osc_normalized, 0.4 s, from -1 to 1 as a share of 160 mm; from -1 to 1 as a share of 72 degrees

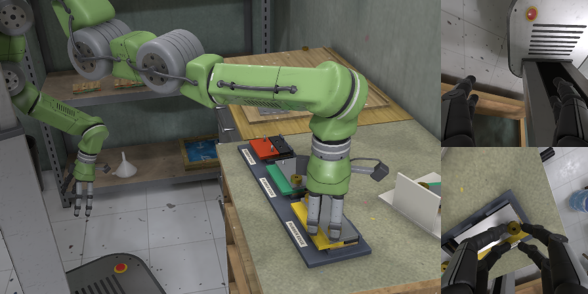R 309 -691 924, 0 0 -100, -74 -67 0, 22, tips 18 -19 146, 18 19 147, -18 13 147, -18 -14 147. L 59 188 552, -42 0 -91, 0 -100 0, 126, tips 18 74 147, 18 -74 147, -18 -74 147, -18 74 147. Base. Camera -165 -1153 1465, 44 74 -50, 85 -53 -5

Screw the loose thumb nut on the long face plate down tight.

[0.084, 0.021, -0.004, -0.001, 0.002, -0.644, 0.94, 0.000, 0.065, -0.016, 0.000, -0.107, -0.031, 0.000, -0.076, -0.027, 0.000, 0.064, -0.030, 0.000, 0.000, 0.000, 0.000, 0.000, 0.000, -1.00, 0.000, 0.000, 0.000, 0.000, 0.000, 0.000, 0.000, 0.000, 0.000, 0.000, 0.000, 0.000, 0.000, 0.000, 0.000]
